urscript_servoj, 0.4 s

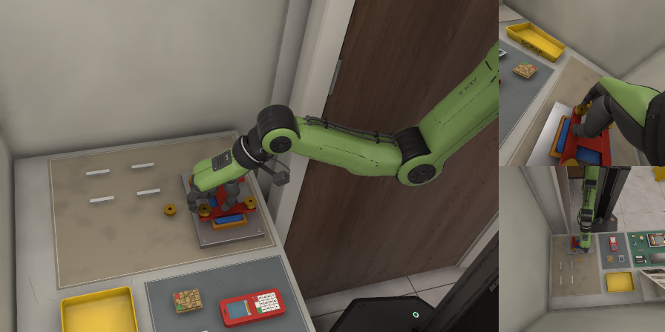R joints 19 -2 91 -73 -2, 590 -140 881, 0 0 -100, 100 4 0, 25, tips 15 21 124, 15 78 125, 6 44 74, -10 40 66. Torso joints 773. Base. Camera 670 476 1706, -15 -65 -74, -99 10 11
servoj([0.3341, -0.0264, 1.5927, -1.2780, -0.0417])
rq_move(189)
set_thumb([0.015, 0.021, 0.124])
set_index([0.015, 0.078, 0.125])
set_middle([0.006, 0.044, 0.074])
set_ring([-0.010, 0.040, 0.066])
set_torso([0.773])
set_base([0.000, 0.000, 0.0000])

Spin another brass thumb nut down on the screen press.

servoj([0.2851, -0.0038, 1.6631, -1.3016, -0.0078])
rq_move(198)
set_index([0.014, 0.071, 0.125])
set_base([0.000, 0.000, -0.0011])
